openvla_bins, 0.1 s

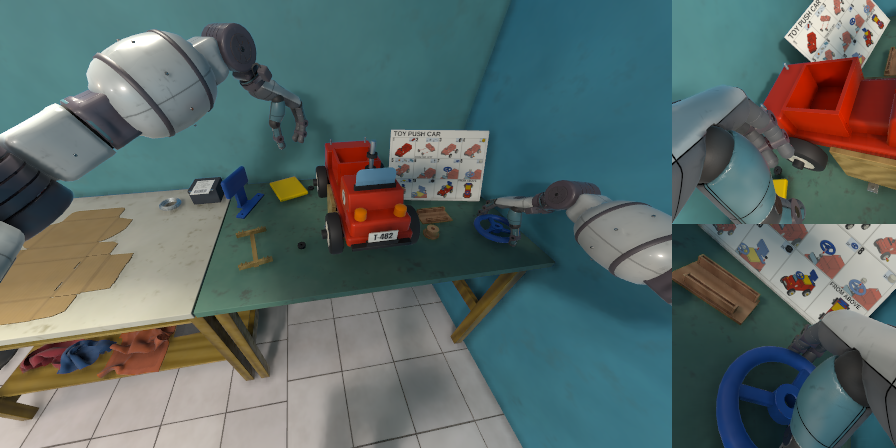R 602 11 845, 0 74 68, -19 -67 72, 119, tips 22 -24 146, 30 138 149, 6 138 150. L -139 -257 679, 0 76 65, -58 53 -61, 48, tips 21 -24 153, 34 -92 155, 9 -92 155. Base. Head -9 41. Camera 1415, 0 -75 -66

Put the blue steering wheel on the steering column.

116 118 118 130 128 128 255 128 128 128 128 128 128 128 128 128 128 128 128 128 128 128 103 128 128 128 128 128 128 128 128 128 128 128 128 128 128
